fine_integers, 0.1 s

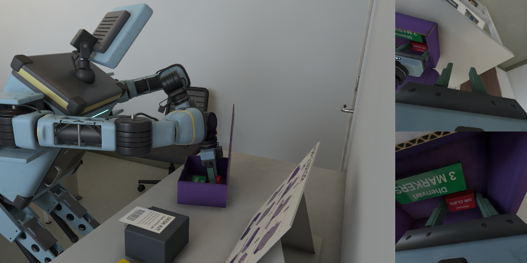R 593 41 21, 21 2 -98, -9 100 1, 68. L 491 198 146, 46 5 -88, -10 100 0, 40. Base. Camera 733 -1002 510, -18 94 -29, 98 20 4
59349,4093,2144,-1287,29256,226,6847,49140,19801,14586,-1294,26537,366,3977,0,0,0

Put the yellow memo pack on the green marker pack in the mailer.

59156,4033,4643,-1308,29243,252,7347,49155,19783,14560,-1295,26538,366,3977,6,-1,0
